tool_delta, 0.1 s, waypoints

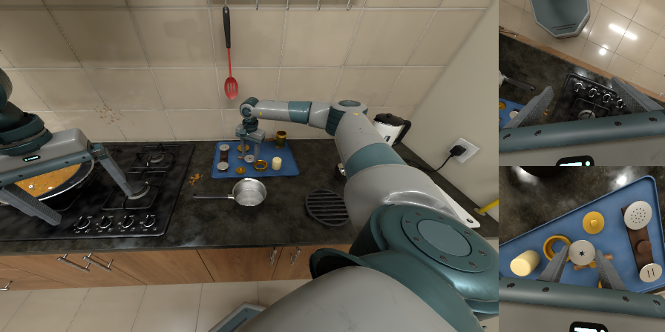R 4 546 645, 0 100 1, -88 -1 48, 57. L -357 324 220, 0 100 0, -84 0 -55, 128. Head -33 43. Camera 604, 0 69 73, 100 0 0

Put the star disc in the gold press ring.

R491452504501501522492 L500500500 E504500
